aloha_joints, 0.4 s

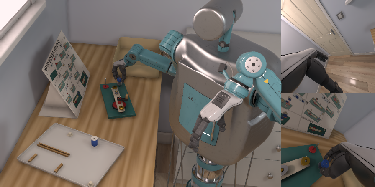R joints -35 8 77 106 26 -66 26, -13 -672 65, -1 0 -100, 3 -100 0, 31, tips 16 24 124, 24 70 126, 6 70 126. L joints 106 56 -51 116 84 -111 54, 426 267 504, 0 0 -100, -100 0 0, 96, tips 15 12 123, 21 -106 124, 4 -106 125. Torso joints 343. Base. Camera 1133 766 1188, -56 -62 -55, -76 65 5
[1.858, 0.970, -0.898, 2.019, 1.458, -1.933, 0.943, 1.00, 0.015, 0.012, 0.123, 0.021, -0.106, 0.124, 0.004, -0.106, 0.125, -0.614, 0.136, 1.345, 1.856, 0.454, -1.154, 0.446, 0.32, 0.016, 0.024, 0.124, 0.024, 0.070, 0.126, 0.006, 0.070, 0.126, 0.343, 0.000, 0.000, 0.000]

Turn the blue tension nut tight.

[1.858, 0.969, -0.899, 2.018, 1.457, -1.933, 0.943, 1.00, 0.015, 0.012, 0.123, 0.021, -0.106, 0.124, 0.004, -0.106, 0.125, -0.876, 0.243, 1.300, 1.604, 1.275, -0.907, -0.486, 0.22, 0.015, 0.029, 0.124, 0.024, 0.064, 0.126, 0.006, 0.066, 0.126, 0.343, 0.000, 0.000, 0.000]
